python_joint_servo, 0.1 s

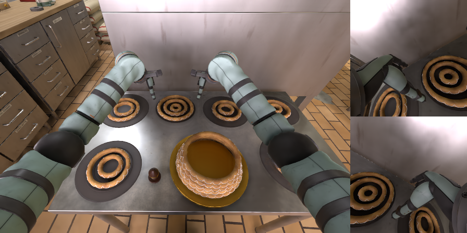R joints 77 22 -23 57 54 -84 65, 745 -101 116, 4 26 -97, 99 -13 1, 61, tips 12 -11 103, 13 89 104, 5 37 62. L joints 77 21 -24 57 54 -84 66, 745 93 116, 4 -25 -97, -99 -12 -1, 60, tips 13 10 103, 13 -88 104, 5 -37 62. Torso joints 163. Base. Head 0 33. Camera 206 0 516, 69 0 -72, 0 -100 0
right.servo_j([1.337, 0.384, -0.403, 1.000, 0.948, -1.460, 1.136])
right.gripper.move(0.061)
right.move_thumb(0.012, -0.011, 0.103)
right.move_index(0.013, 0.089, 0.104)
right.move_middle(0.005, 0.037, 0.062)
left.servo_j([1.345, 0.371, -0.411, 0.990, 0.941, -1.459, 1.145])
left.gripper.move(0.060)
left.move_thumb(0.013, 0.010, 0.103)
left.move_index(0.013, -0.088, 0.104)
left.move_middle(0.005, -0.037, 0.062)
torso.move(0.163)
base.move(0.000, 0.000, 0.000)
head.move(0.000, 0.573)

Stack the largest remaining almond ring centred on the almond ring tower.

right.servo_j([1.325, 0.378, -0.410, 0.991, 0.933, -1.434, 1.129])
right.gripper.move(0.054)
right.move_thumb(0.012, -0.005, 0.104)
right.move_index(0.013, 0.084, 0.105)
right.move_middle(0.005, 0.037, 0.063)
left.servo_j([1.334, 0.364, -0.418, 0.980, 0.926, -1.433, 1.138])
left.gripper.move(0.054)
left.move_thumb(0.013, 0.004, 0.105)
left.move_index(0.013, -0.086, 0.105)
left.move_middle(0.005, -0.036, 0.062)
